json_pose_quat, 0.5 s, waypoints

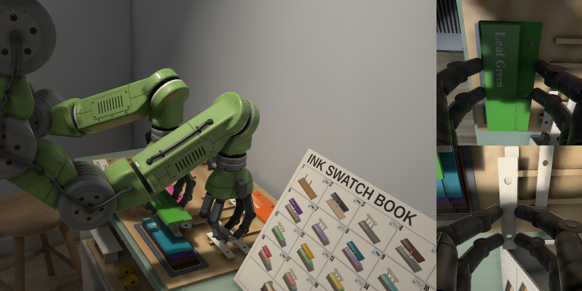R 456 -217 811, 0 0 -100, 100 0 0, 10, tips 19 -13 145, 18 13 145, -18 13 146, -18 -14 145. L 375 -79 828, 0 1 -100, 100 1 0, 52, tips 18 34 146, 18 -35 146, -18 -35 146, -18 34 146. Base. Camera -12 -979 1368, 46 80 -38, 88 -48 5
{"right": {"position": [0.456, -0.217, 0.811], "rotation": [0.001, 0.706, 0.708, 0.002], "gripper": 0.010, "thumb": [0.019, -0.013, 0.145], "index": [0.018, 0.013, 0.145], "middle": [-0.018, 0.013, 0.146], "ring": [-0.018, -0.014, 0.145]}, "left": {"position": [0.375, -0.079, 0.828], "rotation": [0.001, -0.703, -0.711, -0.005], "gripper": 0.052, "thumb": [0.018, 0.034, 0.146], "index": [0.018, -0.035, 0.146], "middle": [-0.018, -0.035, 0.146], "ring": [-0.018, 0.034, 0.146]}, "base": [0.000, 0.000, 0.000]}

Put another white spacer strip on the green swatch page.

{"right": {"position": [0.457, -0.217, 0.811], "rotation": [0.001, 0.706, 0.708, 0.000], "gripper": 0.000, "thumb": [0.019, 0.010, 0.132], "index": [0.018, -0.021, 0.124], "middle": [-0.018, -0.023, 0.124], "ring": [-0.018, 0.022, 0.123]}, "left": {"position": [0.367, -0.100, 0.818], "rotation": [0.000, -0.703, -0.711, -0.001], "gripper": 0.038, "thumb": [0.018, 0.020, 0.143], "index": [0.018, -0.013, 0.141], "middle": [-0.018, -0.013, 0.141], "ring": [-0.018, 0.015, 0.142]}}
